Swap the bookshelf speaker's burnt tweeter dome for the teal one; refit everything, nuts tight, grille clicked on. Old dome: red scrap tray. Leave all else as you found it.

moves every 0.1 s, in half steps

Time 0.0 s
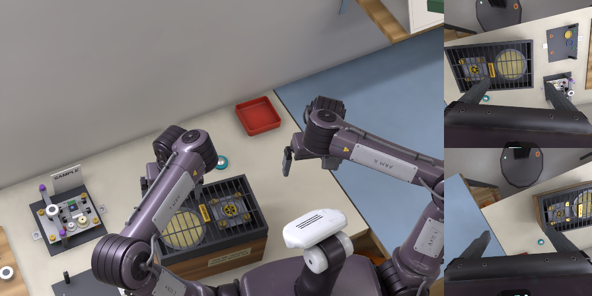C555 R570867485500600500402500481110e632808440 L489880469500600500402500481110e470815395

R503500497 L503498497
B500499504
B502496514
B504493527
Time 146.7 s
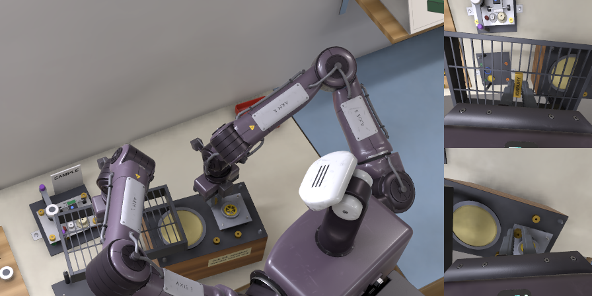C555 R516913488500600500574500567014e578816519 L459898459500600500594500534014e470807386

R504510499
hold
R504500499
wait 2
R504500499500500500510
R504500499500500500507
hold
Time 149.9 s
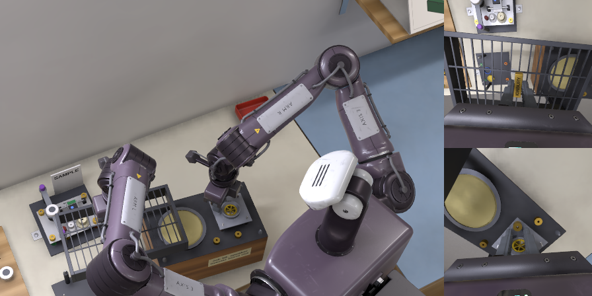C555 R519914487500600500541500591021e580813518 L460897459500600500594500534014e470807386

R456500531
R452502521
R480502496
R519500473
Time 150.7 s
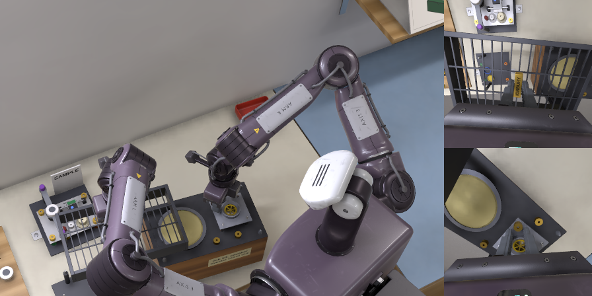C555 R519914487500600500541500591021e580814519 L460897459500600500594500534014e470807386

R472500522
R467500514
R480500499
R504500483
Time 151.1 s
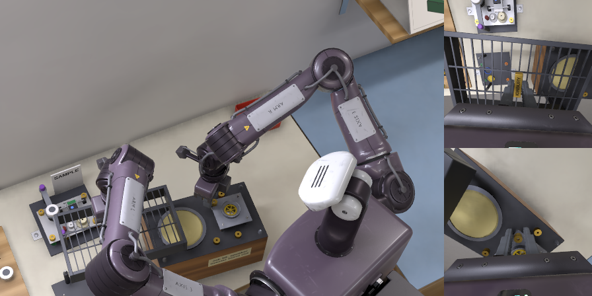C555 R513914490501600500542500591021e577815517 L459898459500600500594500534014e470807387

R531498478e508494500
R538496485
R527496500
R502498514
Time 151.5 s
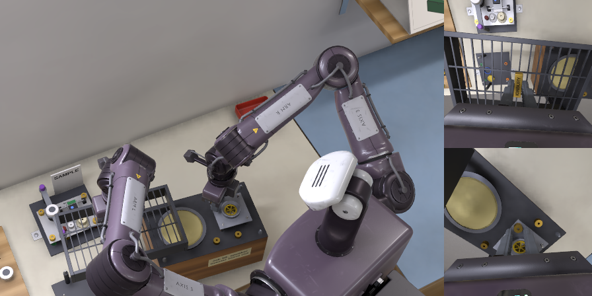C555 R518914487500600500542500591021e580814518 L460897459500600500594500534014e470807386

R478500520
R471500512
R480500499
R504500483
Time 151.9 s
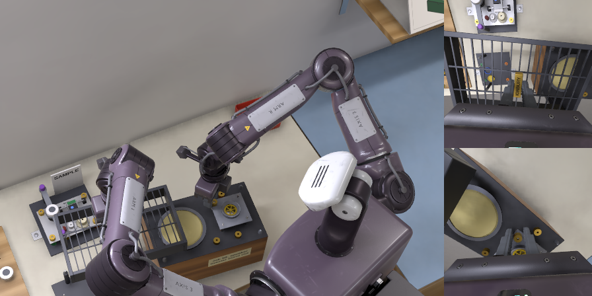C555 R513914490501600500542500591021e577815517 L459898459500600500594500534014e470807387

R530498476
R538498485
R530498497
R506498513
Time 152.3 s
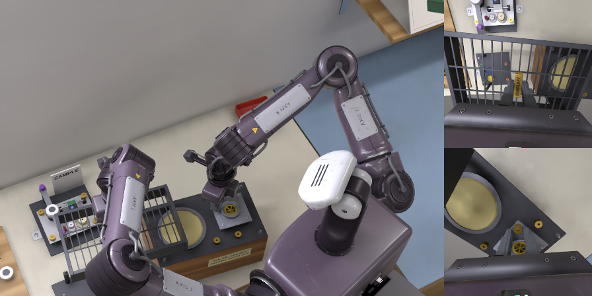C555 R518914487500600500541500591021e580814519 L459897459500600500594500534014e470807386

R479498521
R474500515
R493500501
R509500492500476500500
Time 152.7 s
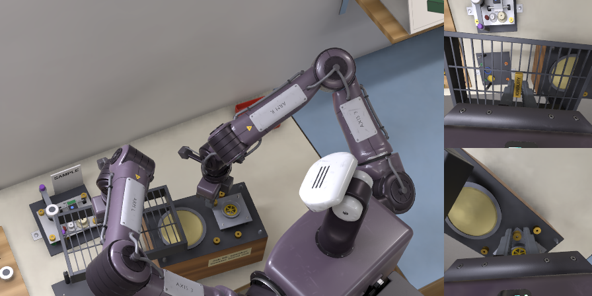C555 R515914489501600500541500591021e578815518 L459898459500600500594500534014e470807387

R512498492501432501500e499480487
R509498495501428501500e497480484
R504496496500464500500
hold
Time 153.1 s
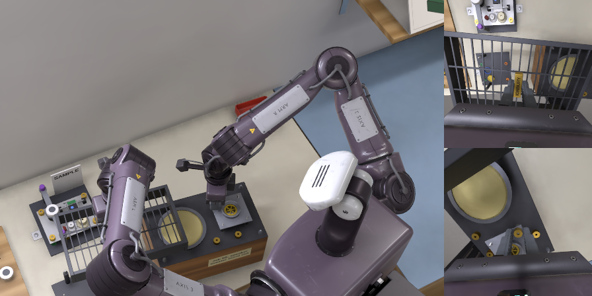C555 R516914488500600500502500600021e578811516 L460897459500600500594500534014e470807386

R501500501
R503500503500500500479
hold
R504498499
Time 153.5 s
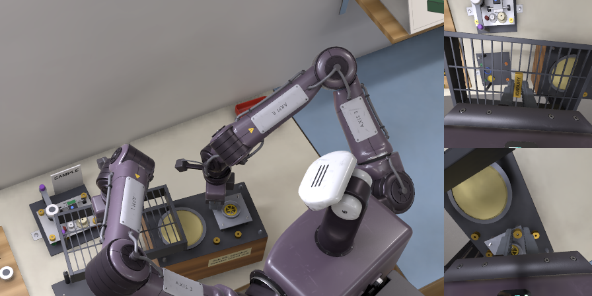C555 R516914489501600500502500600017e578811516 L459898459500600500594500534014e470807387

hold
hold
hold
R504498499500524500500
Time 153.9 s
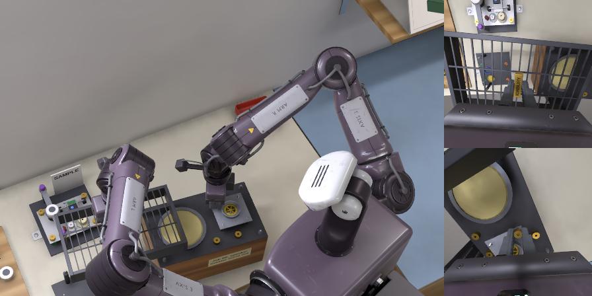C555 R516914488501600500504500600015e578812516 L459898459500600500594500534014e470807386

R504498499500568500500
R504498499501598501500
R504498499501608501500e499522514
R504498499500586500500
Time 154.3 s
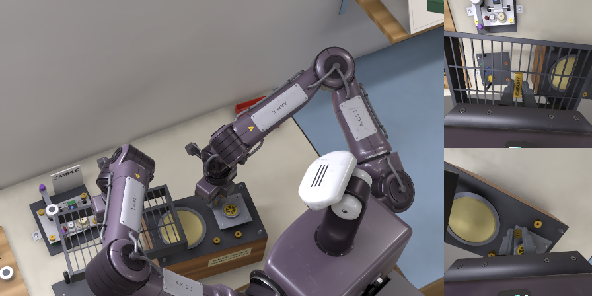C555 R516914489500600500567500574015e578816519 L459898459500600500594500534014e470807386

R504498499500542500500
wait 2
R503498497500504500510
R503498497500504500506
hold
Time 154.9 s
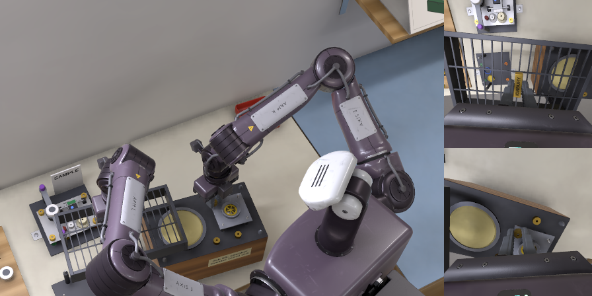C555 R516914489500600500574500567015e578817519 L459897459500600500594500534014e470807386

hold
hold
hold
R503496500
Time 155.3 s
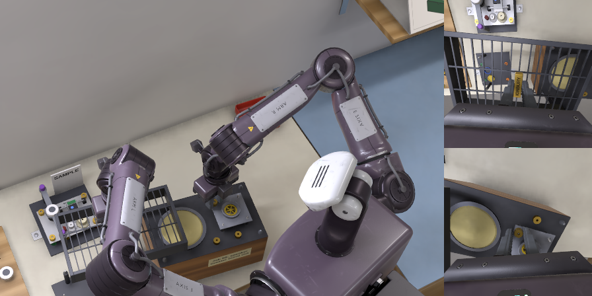C555 R516914488500600500575500566021e578817519 L459897459500600500594500534014e470807386

R504486502
R506474498
R518470484500508500500
R530474468500518500504
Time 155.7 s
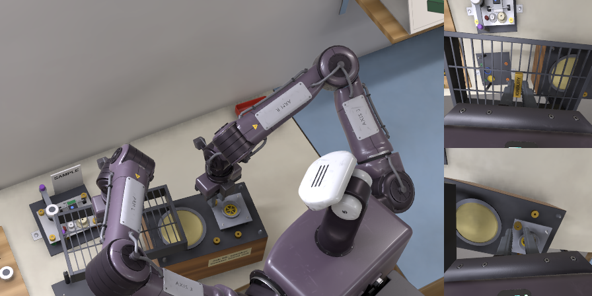C555 R518909486500600500578500563021e580815519 L459898459500600500594500534014e470807386

R542484451500526500500
R552494441500532500500
R555500438500534500500e503502503
R551500443500532500500e499498499
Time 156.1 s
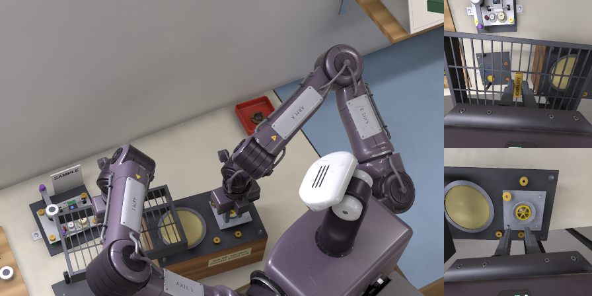C555 R527908475500600500589500545025e581815520 L459898459500600500594500534014e470807386

R536504460500522500500
R520510477497512500500
R510510491
R506502498500500500500
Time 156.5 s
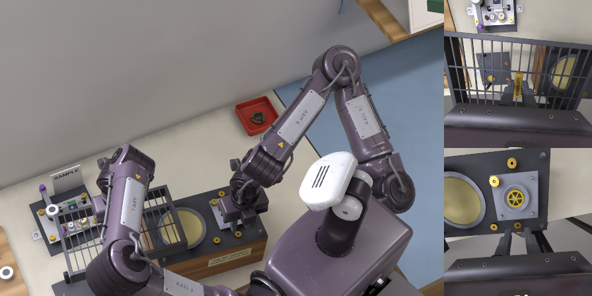C555 R532910469500600500594500535025e580816520 L459898459500600500594500534014e470807387

hold
hold
R504510499
R501522499
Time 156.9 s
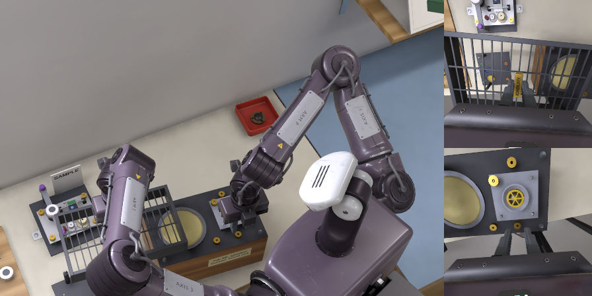C555 R532911469500600500594500535025e580816520 L459897459500600500594500534014e470807387

R501536499
R503544500
R503538500
R503524500
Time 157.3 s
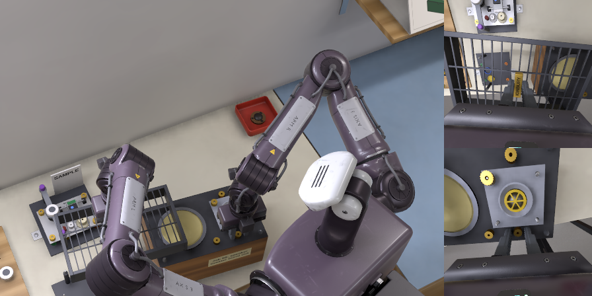C555 R532920469500600500594500535025e576821521 L459898459500600500594500534014e470807387

R504510499
hold
hold
R503498500500500500475
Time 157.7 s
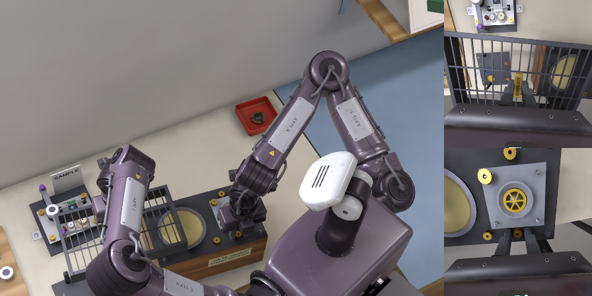C555 R532921469500600500594500535025e575822521 L459897459500600500594500534014e470807386

hold
hold
hold
hold
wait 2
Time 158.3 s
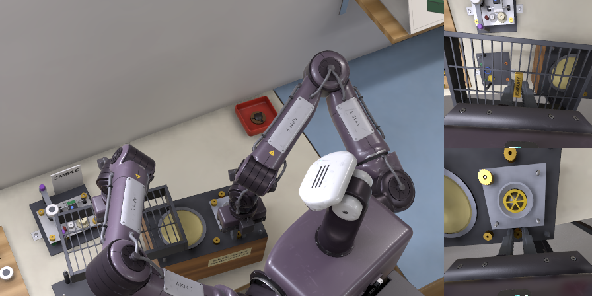C555 R532921469500600500594500535015e575822521 L459898459500600500594500534014e470807387

hold
R503486500
R503472500
R504454499
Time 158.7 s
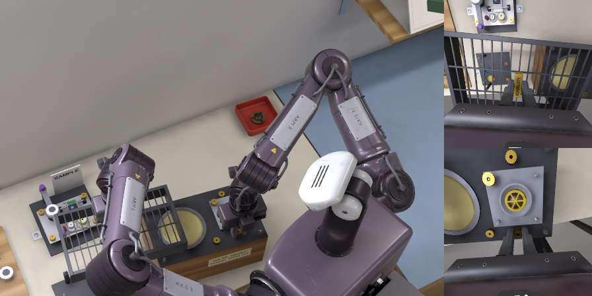C555 R532916469500600500594500535015e577820521 L459898459500600500594500534014e470807387

R506442500e524468494
R508454509500492500500
R512474516500482500500
R517490525500474500500
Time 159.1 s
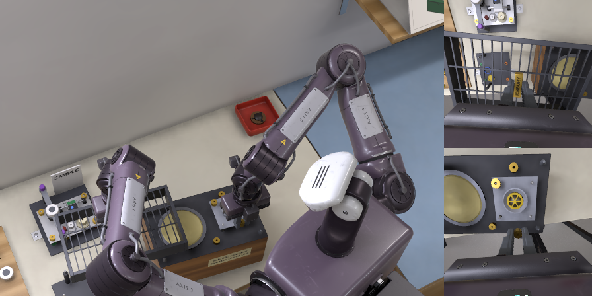C555 R533908471500600500590500544015e583815521 L459897459500600500594500534014e470807386

R518496529500468500500
R519500531500466500500
R520502528500468500500
R514508519500478500500
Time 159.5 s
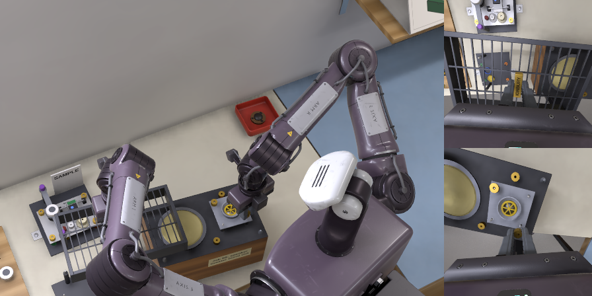C555 R537908478500600500577500564015e590815523 L459898459500600500594500534014e470807387

R508512509500490500500
R505508503501496501500
R503502500
R501500499500500500500
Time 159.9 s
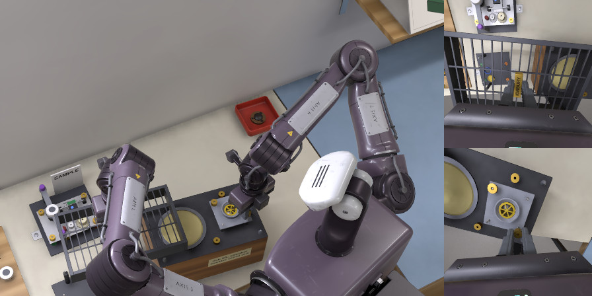C555 R537910479500600500575500566015e591816524 L459898459500600500594500534014e470807387

hold
R504500499
R504504499
R504510499
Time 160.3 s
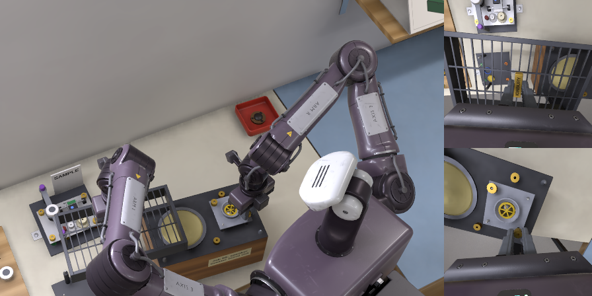C555 R537911479500600500575500566015e590816524 L459897459500600500594500534014e470807387

R504512499
R504512499
R504510499
R503510500
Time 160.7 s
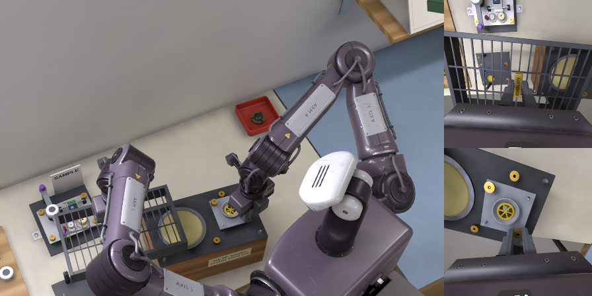C555 R537914479500600500575500566015e589817525 L459898459500600500594500534014e470807387

R503506500
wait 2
R503500500500500500510
R503500500500500500506
hold
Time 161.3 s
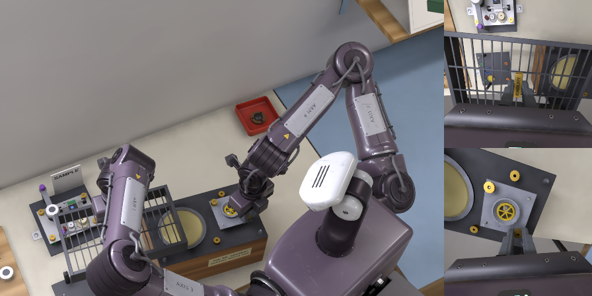C555 R537914479500600500575500566016e589818525 L459897459500600500594500534014e470807387

hold
hold
hold
hold
hold
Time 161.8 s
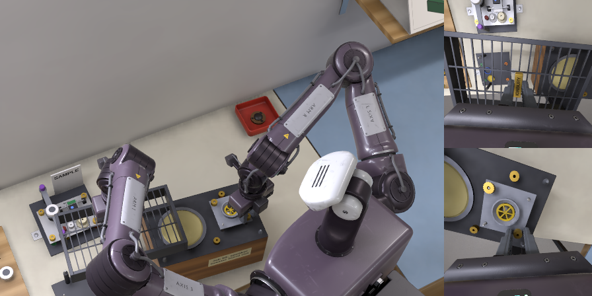C555 R537914479500600500575500566021e589818525 L459898459500600500594500534014e470807387

R504500499500476500500e499492496
R504500499500432500500
R496498501501426501500
R483498502501462501500
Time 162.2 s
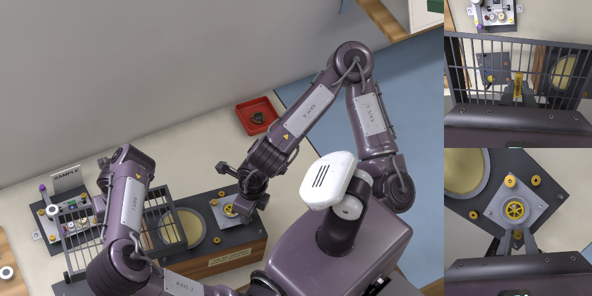C555 R536914479500600500543500590021e588816524 L459897459500600500594500534014e470807387

R499498493
R538498477
R546498480
R522498504
